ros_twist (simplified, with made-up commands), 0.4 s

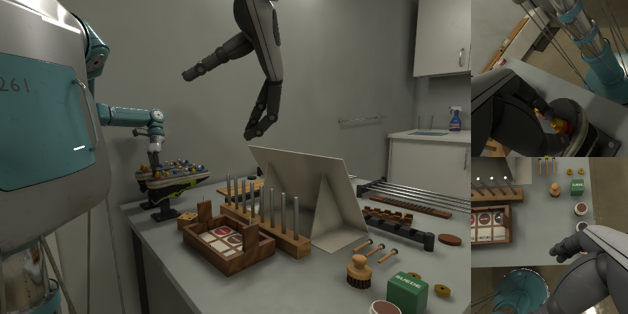R 413 -5 423, -72 23 -65, 69 19 -70, 96, tips 15 -12 123, 21 106 124, 4 106 125. L 33 566 186, 0 0 -100, -38 93 0, 11, tips 16 -28 124, 15 -65 126, 7 -43 69. Base. Camera 482 -394 416, -13 97 -18, 99 13 -4

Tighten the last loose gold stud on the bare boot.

right_twist: {linear: {x: 0.000, y: 0.000, z: 0.000}, angular: {x: 0.00, y: 0.00, z: 0.00}}
right_gripper: {position: 0.096}
right_thumb: {thumb_x: 0.000, thumb_y: 0.000, thumb_z: 0.000}
right_index: {index_x: 0.000, index_y: 0.000, index_z: 0.000}
right_middle: {middle_x: 0.000, middle_y: 0.000, middle_z: 0.000}
left_twist: {linear: {x: -0.003, y: 0.004, z: 0.007}, angular: {x: 0.00, y: 0.01, z: 2.06}}
left_gripper: {position: 0.011}
left_thumb: {thumb_x: 0.000, thumb_y: 0.000, thumb_z: 0.000}
left_index: {index_x: 0.000, index_y: 0.000, index_z: 0.000}
left_middle: {middle_x: -0.001, middle_y: 0.000, middle_z: 0.004}
cmd_vel: {linear: {x: 0.000, y: 0.000}, angular: {z: 0.000}}
